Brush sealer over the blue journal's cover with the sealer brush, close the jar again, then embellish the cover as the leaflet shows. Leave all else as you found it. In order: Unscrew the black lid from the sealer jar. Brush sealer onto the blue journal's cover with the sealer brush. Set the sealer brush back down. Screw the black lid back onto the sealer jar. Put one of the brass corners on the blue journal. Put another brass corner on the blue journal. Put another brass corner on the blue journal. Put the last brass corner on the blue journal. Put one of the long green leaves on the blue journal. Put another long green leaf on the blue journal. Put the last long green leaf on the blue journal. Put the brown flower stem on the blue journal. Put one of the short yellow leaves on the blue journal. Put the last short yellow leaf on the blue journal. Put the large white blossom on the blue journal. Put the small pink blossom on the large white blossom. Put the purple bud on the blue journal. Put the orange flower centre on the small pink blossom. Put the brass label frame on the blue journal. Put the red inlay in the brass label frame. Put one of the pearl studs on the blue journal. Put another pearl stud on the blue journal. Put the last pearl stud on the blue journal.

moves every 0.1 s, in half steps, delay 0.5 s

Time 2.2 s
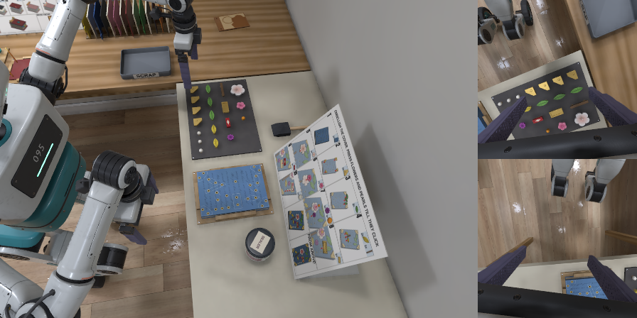C561 R443690312500600500508500600128e415656251 L462684438500600500508500600128e390622459

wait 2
L500500500501500498500
L501498503503498497500
L501496507507498494500
L503494508510498491500
L502494510513496490500
L505490513516496487500
L507488514518498484500
L510484513518500479500e474484500
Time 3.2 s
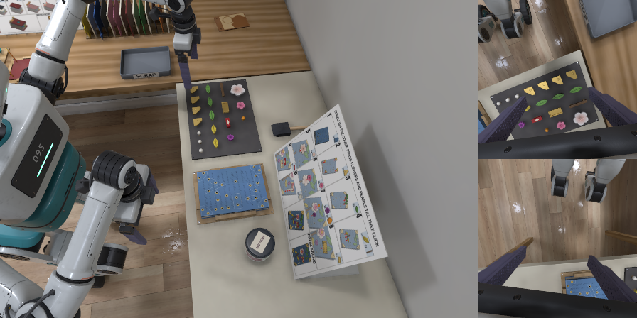C561 R443690312500600500508500600128e415656251 L463684439502600503507497600128e389621459

L516480513517502475500e470482500
L525472513520506469500e467484501
L536466507520512463500e463488504
L549456497521524457500e462492507
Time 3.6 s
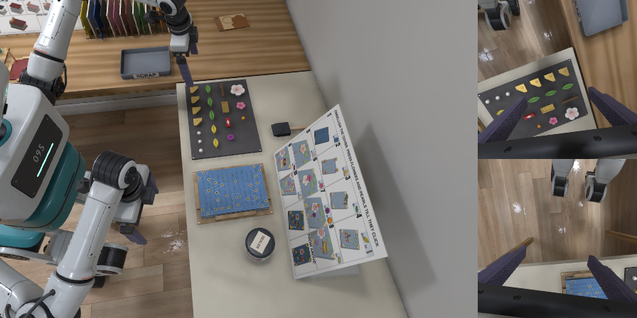C561 R443690312500600500508500600128e415656251 L464682442512598515504485599128e386619459

L560444482522536455500e462498512
L565434465523546453500e465504515
L566424448523556451500e466510518
L558414436528562451500e468516523
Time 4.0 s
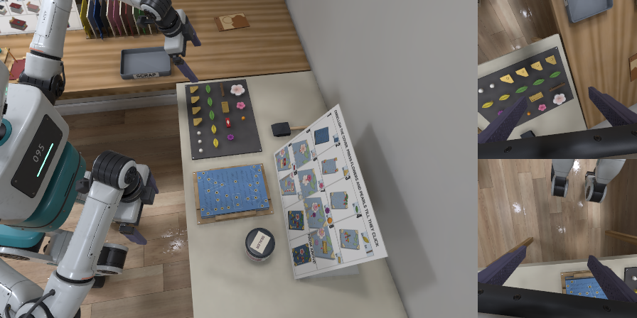C561 R443690312500600500508500600128e415656251 L469676444535590527503470595128e378616459

L548406425534566452500e472522525
L534398417539568449500e473526527
L515390415546568444500e472534529
L495386417555566439500e470540533
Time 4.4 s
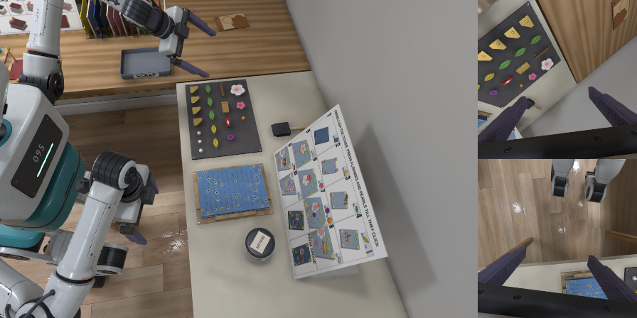C561 R443690312500600500508500600128e415656251 L485660435576562519522447582128e371616462

L474392425563562436500e471548536
L456404435566554433500e473556536
L443422445570546430500e478562536
L434444452572540429500
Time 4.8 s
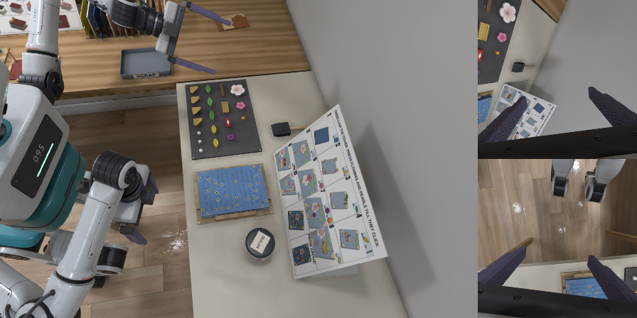C561 R443690312500600500508500600128e415656251 L490637417596525488528415544128e365621467

L430466456572534429500
L429488458572530429500
L429512454573528427500
L428536449575526428500
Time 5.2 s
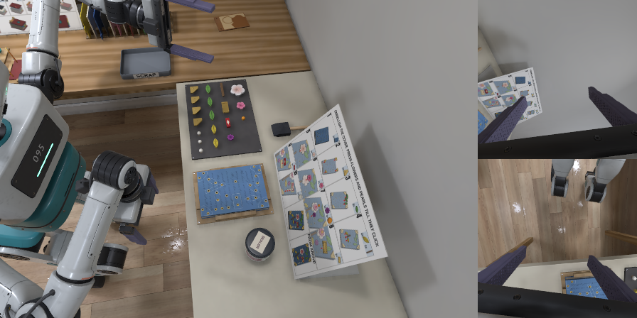C561 R443690312500600500508500600128e415656251 L480617403588492454485402490128e359632475

L432556446575526428500e518566514
L435574444575528428500e528568512
L442592447575530428500e534558506
L449604452574530430500e540550502
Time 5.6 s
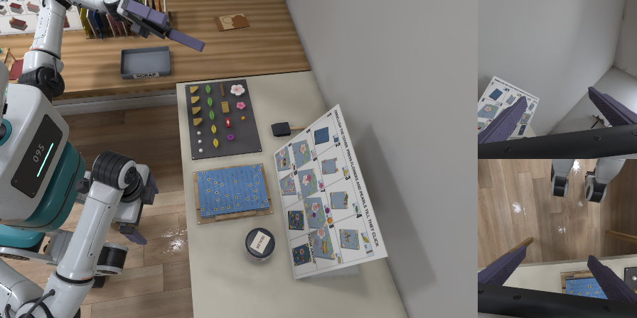C561 R443690312500600500508500600128e415656251 L465616394570481431438435456128e357646480

L457614459573532432500e545552498
Re499498502 L466620468573532432500e548542495
L477622477573534433500e551532494
L486616487574534436500e556526487
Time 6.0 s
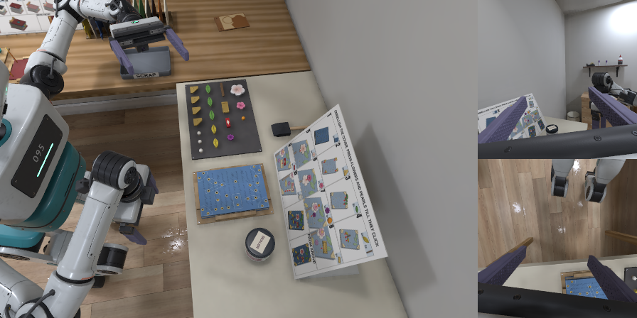C561 R443690312500600500508500600128e415656251 L450634381542498409411516458128e362660483

L498610499572534440500e557522485
L509600510569534443500e555516483
L520586520566530448500e551508483
L529570528565526452500e550496480
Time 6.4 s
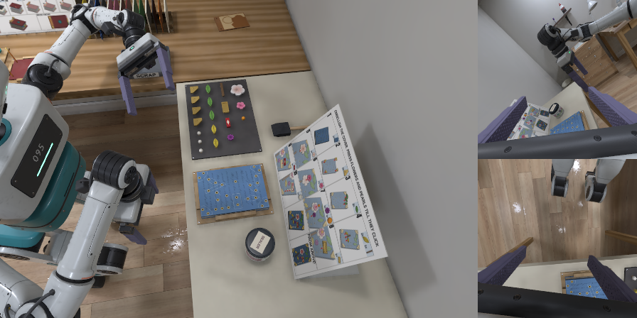C561 R443690312500600500508500600128e415656251 L443657375527527408426567497128e372669482

L538552534562524453500e546490480
L542534538558520457500e544490480
L545516541554514460500e538488482
L547498542551508463500e536486483
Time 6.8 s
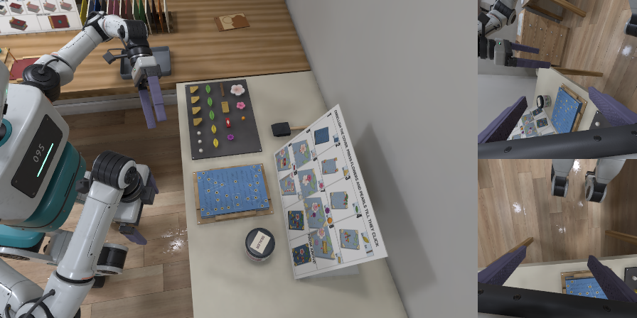C561 R443690312500600500508500600128e415656251 L445679377525560424467579552128e384673478

L543484541545504467500e531484485
L540474539540502469500e526482485
L536468537534500471500e519480486
L531464533530498476500
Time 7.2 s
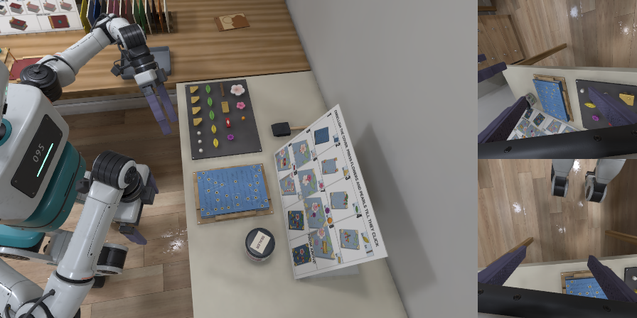C561 R443690312500600500508500600128e415656251 L456687386541579454504549587128e393671474

L527464527525496478500
L525466524521496481500
L517470521518496484500
L513474516512496488500
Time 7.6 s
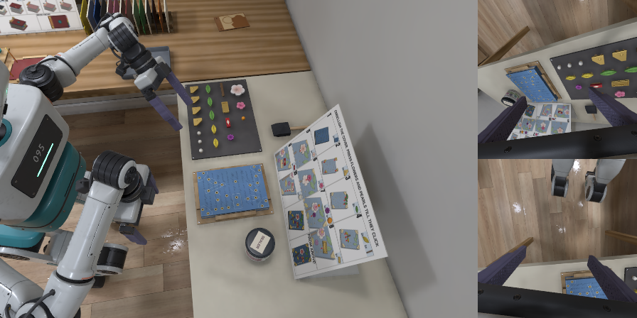C561 R443690312500600500508500600128e415655251 L463682393557578474513523596128e398667471

L509482510508498491500
L504490506
L501496503
hold
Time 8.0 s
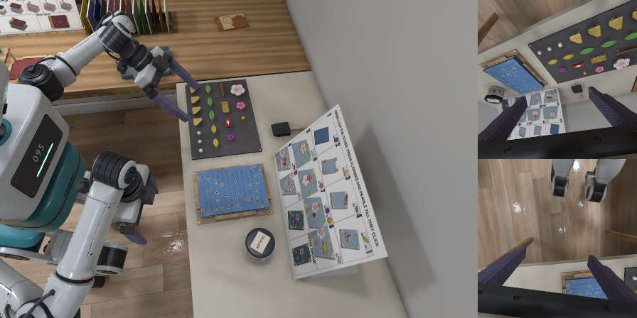C561 R443690312500600500508500600128e415655251 L468674399568572488513505599128e401663468

hold
R509492484498500488500e488488482
R519482467498498475500e470468459
R531468444498498460500e445452430
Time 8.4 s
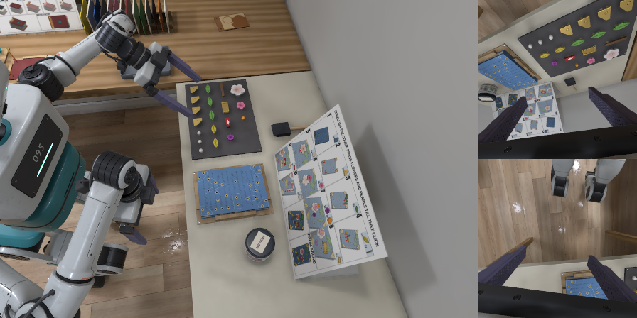C561 R443690312500600500508500600128e415655251 L470671400571569491512500599128e402663468

R541458426497498446500e424450415
R546450415498498440500e415476409
R546448415498496438500e417506416
R539452425498496445500
R531460439498498455500
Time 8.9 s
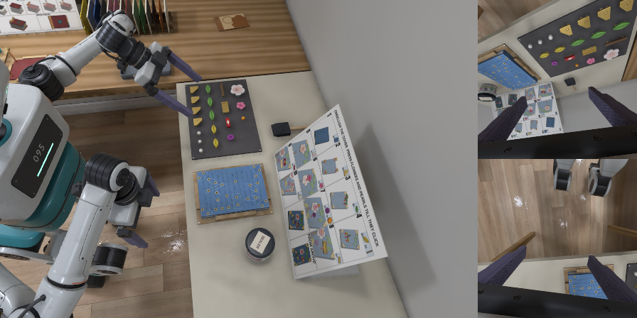C561 R446688307513599499507500600128e408649242 L470672400571569491512501599128e402663468

R524472456498500469500
R516482472498500480500
R508490486498500488500
hold
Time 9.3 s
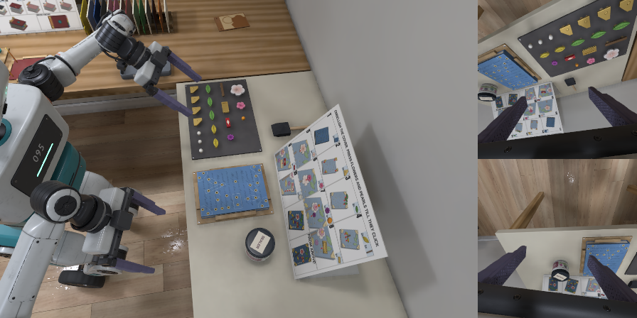C561 R456677289555584498505499600128e390648224 L470671400571569491512501599128e402663468

hold
hold
B501500498
B505500491
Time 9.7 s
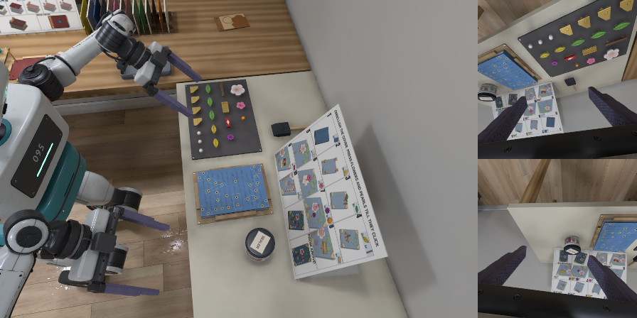C561 R460672281572570497504500600128e383652218 L470672400571569491512501599128e402663468

B512500481
B518500471
R501502498 L503502497 B524499461
B529498453
R500502496 L502500496 B533498445
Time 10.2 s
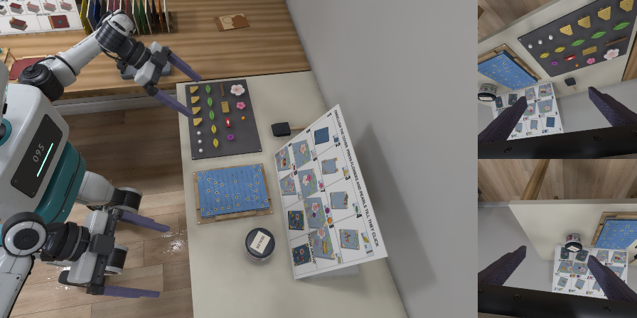C561 R460671279572569496505500600128e382652218 L471671399571569490513501599128e404663467

B537498438
B541498432
B543497428
B545497424
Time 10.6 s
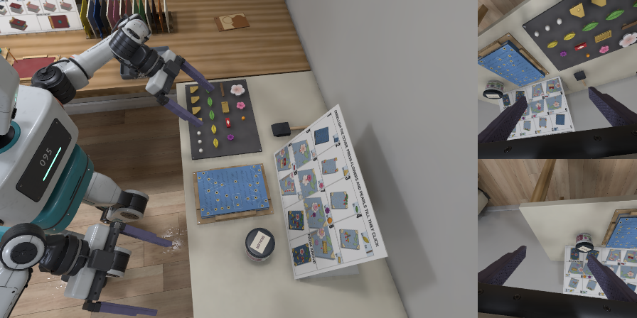C561 R462671264571569488516500599128e377652212 L486671382570569482524501597128e427663458

R498500499 L498500499501500498500 B547497422
L501500498 B548496421
B547496421
B546497423
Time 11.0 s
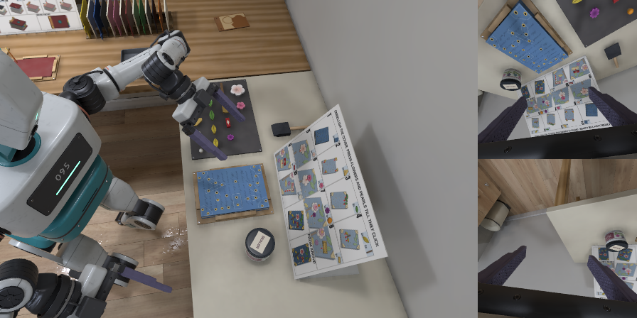C561 R460671241568569476533500594128e366652204 L505671353566569470541501591128e465663434

B545497426
L499500502 B542497430
B539497435
B535498442
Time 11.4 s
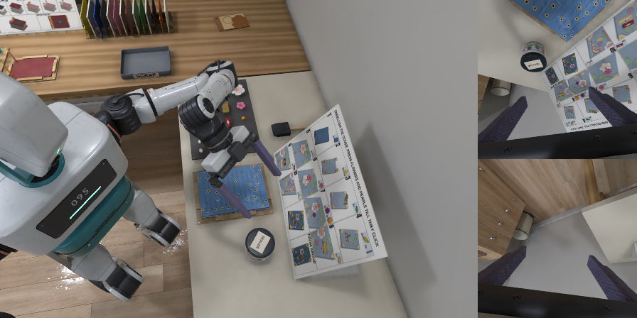C561 R450672208559569459557500582128e351652198 L524672303556569454564500577128e503663397

B530499449
L501498503 B525499457
R501498503 B520499466
B514500476
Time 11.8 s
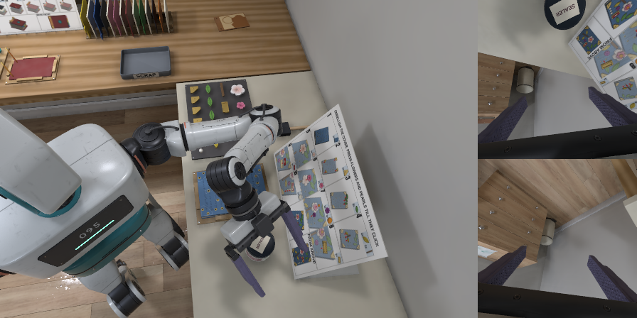C561 R438672186550569448572500569128e337652195 L528672265546569444577500564128e529663356

L501500503 B508500486
R502498501 B503500496
B501500506
B500500514
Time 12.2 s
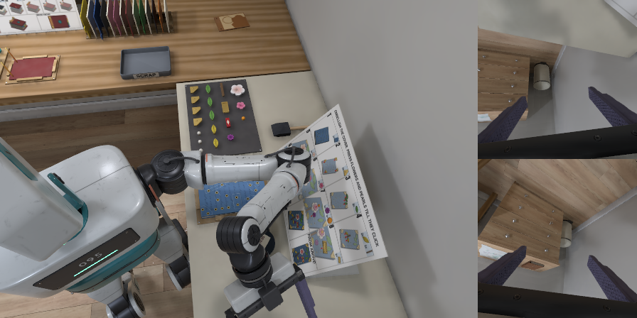C561 R425672170541569441582500557128e329652195 L526671234536569438586500550128e540663329

B500500522
L501500503 B500500530
R502500501 B500500538
B500500545
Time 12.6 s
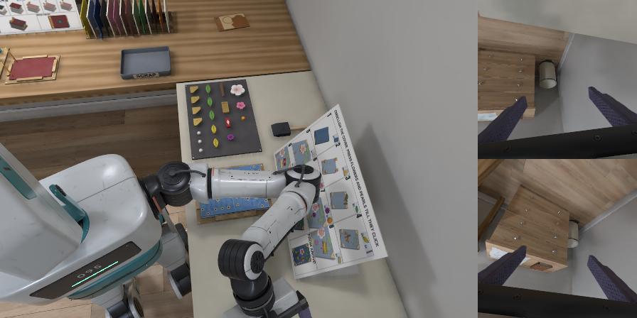C561 R423671168540569440583500555128e328652194 L526671230535569437587500549128e541663325

B500500552
B500500558
R502500501 B500500564
B500500569
